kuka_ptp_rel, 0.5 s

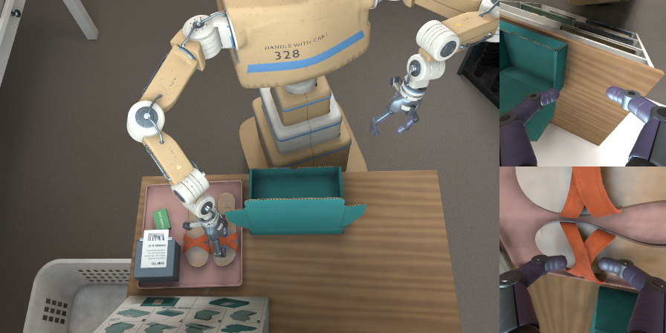R joints 95 49 -118 79 -50 3 -41, 492 -400 764, 24 9 -97, -93 29 -20, 37, tips 0 -27 130, 0 27 131. L joints 100 35 -76 117 -83 7 85, 389 134 955, 16 -34 -93, 3 94 -34, 58, tips 0 37 136, 0 -38 138. Torso joints 431. Base. Camera 938 -287 2155, -43 2 -90, 27 96 -11

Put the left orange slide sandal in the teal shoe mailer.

R: PTP_REL {A1 -0.92, A2 -0.25, A3 -0.01, A4 -0.64, A5 0.72, A6 -0.14, A7 -0.05}
R: GRIP(34.8)
R: SET_thumb({thumb_x 0.0, thumb_y 2.6, thumb_z 0.0})
R: SET_index({index_x 0.0, index_y -2.4, index_z 0.1})
L: GRIP(58.2)
